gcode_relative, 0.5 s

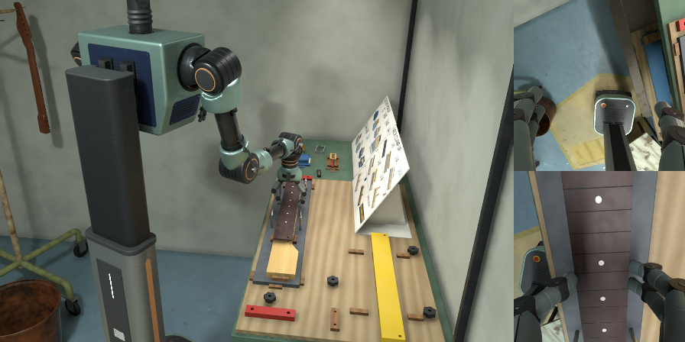R 489 -228 69, 0 -1 -100, 41 -91 1, 56, tips 0 -34 145, 12 39 146, -12 39 146. L 593 182 277, 0 0 -100, 0 -100 0, 126, tips 0 75 145, 12 -74 147, -12 -74 147. Base. Camera -903 -993 936, 76 49 -42, 54 -84 0

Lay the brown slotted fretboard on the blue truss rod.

T1 G91 G1 X-0.3 Y-0.8 Z-7.6 A0.0 B0.0 C0.0 S41.3
